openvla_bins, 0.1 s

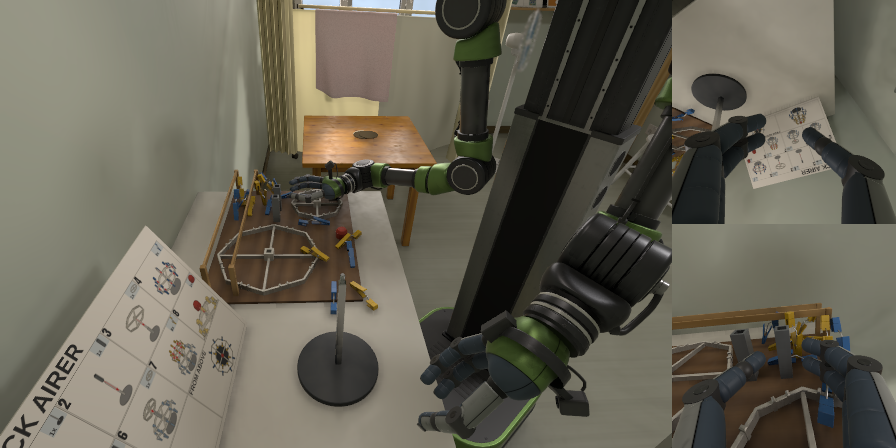R -127 -102 1138, -100 8 0, -5 -59 81, 40, tips 0 -29 145, 12 28 147, -12 28 147. L 113 198 422, -61 62 49, -38 32 -87, 40, tips 0 29 146, 12 -28 146, -12 -28 146. Base. Camera 662, 3 -81 -58

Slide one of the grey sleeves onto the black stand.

125 128 128 128 128 128 81 128 128 128 128 128 128 128 128 128 128 128 128 128 128 128 81 128 128 128 128 128 128 128 128 128 128 128 128
